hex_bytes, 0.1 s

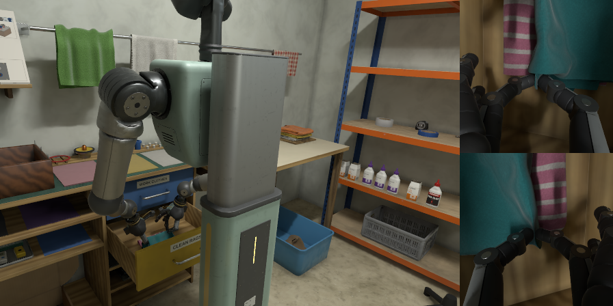R -255 809 1328, -34 94 2, -64 -25 73, 0, tips 0 -12 144, 23 77 145, 0 6 144, -23 78 145. L -351 814 1236, 15 89 43, 64 24 -73, 1, tips 0 11 144, 23 -78 145, 0 -8 145, -23 -78 145. Base. Camera 1286, 2 29 96, 100 -6 0

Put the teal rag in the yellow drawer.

7F981E8377E78027FAFFF8008008008008008008008008008008008007EE7D882F8197FE7FDFFF800800800800800800800800800800800800800800800
